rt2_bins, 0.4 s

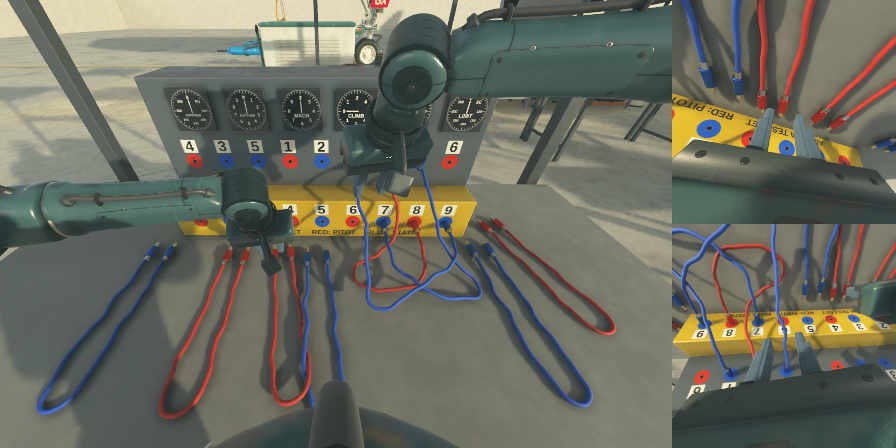R 483 -56 218, 42 9 -91, -23 97 -1, 31. L 500 139 60, 42 6 -90, -17 99 -1, 28. Base. Head 0 40. Camera 115 0 443, 77 0 -64, 0 -100 0

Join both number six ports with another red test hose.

0 128 128 128 128 128 128 183 139 129 103 130 130 128 190 128 128 128 128 128
